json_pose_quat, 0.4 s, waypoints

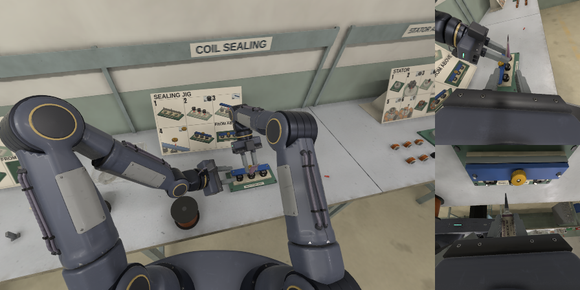R 467 -135 121, -69 -22 -69, 30 -95 0, 26. L 417 -48 158, 42 -78 -47, -90 -29 -33, 34. Base. Head 0 49. Camera 52 0 740, 66 0 -75, 0 -100 0
{"right": {"position": [0.467, -0.135, 0.121], "rotation": [0.059, 0.910, 0.142, -0.386], "gripper": 0.026}, "left": {"position": [0.417, -0.048, 0.158], "rotation": [0.176, 0.641, -0.569, 0.484], "gripper": 0.034}, "base": [0.000, 0.000, 0.000], "head": [0.000, 0.852]}

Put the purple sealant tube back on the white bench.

{"right": {"position": [0.475, -0.221, 0.124], "rotation": [0.070, 0.906, 0.160, -0.387], "gripper": 0.024}, "left": {"position": [0.403, -0.019, 0.178], "gripper": 0.044}, "head": [-0.003, 0.851]}
